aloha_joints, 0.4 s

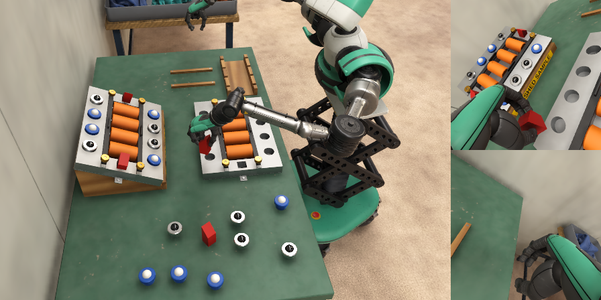R joints 110 76 -88 94 72 -70 36, 583 -441 139, 0 0 -100, 96 -27 0, 27, tips 14 25 124, 24 68 126, 6 67 126, -10 40 65, -21 39 59. L joints 99 64 -77 89 92 -64 -6, 610 305 124, 1 1 -100, -87 49 -1, 25, tips 15 -25 124, 23 -65 126, 6 -65 126, -10 -41 58, -21 -41 53. Torso joints 187. Base. Camera 657 1311 1061, -8 -71 -70, -99 12 0
[1.733, 1.126, -1.347, 1.547, 1.606, -1.113, -0.105, 0.26, 0.015, -0.025, 0.124, 0.023, -0.065, 0.126, 0.006, -0.065, 0.126, -0.010, -0.041, 0.058, -0.021, -0.041, 0.053, 1.924, 1.332, -1.534, 1.640, 1.255, -1.220, 0.621, 0.28, 0.014, 0.025, 0.124, 0.024, 0.068, 0.126, 0.006, 0.067, 0.126, -0.010, 0.040, 0.065, -0.021, 0.039, 0.059, 0.187, 0.000, 0.000, 0.000]

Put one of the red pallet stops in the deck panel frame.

[1.683, 1.011, -1.285, 1.685, 1.747, -1.164, -0.332, 0.11, 0.016, -0.040, 0.120, 0.022, -0.056, 0.123, 0.005, -0.058, 0.123, -0.011, -0.042, 0.056, -0.021, -0.042, 0.051, 1.968, 1.333, -1.583, 1.641, 1.264, -1.212, 0.624, 0.28, 0.014, 0.025, 0.124, 0.024, 0.068, 0.126, 0.006, 0.067, 0.126, -0.010, 0.040, 0.066, -0.021, 0.039, 0.059, 0.187, 0.000, 0.000, 0.000]
